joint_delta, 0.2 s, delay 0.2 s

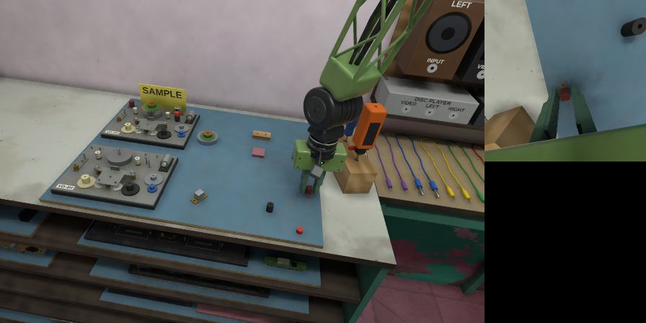R joints 7 41 124 0 15 32, 707 -74 17, 0 0 -100, 63 77 0, 22. Torso joints 620. Base. Camera 386 444 556, 58 -52 -62, -62 -78 8

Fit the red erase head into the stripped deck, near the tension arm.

R500500500500500500478 B500500500
